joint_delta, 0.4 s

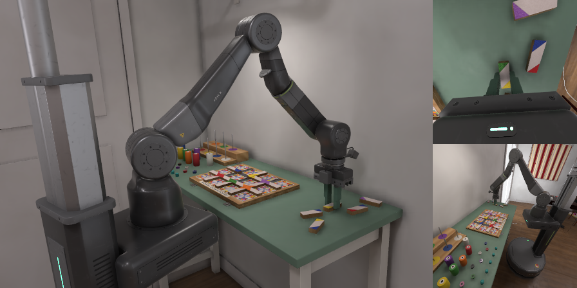R joints 27 55 82 0 43 -12, 511 -300 19, 0 0 -100, -26 -96 0, 21. Torso joints 475. Base. Camera -456 -707 478, 72 66 -24, 66 -75 -6

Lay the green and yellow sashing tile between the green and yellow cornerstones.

R495493504500504479479 B500500500
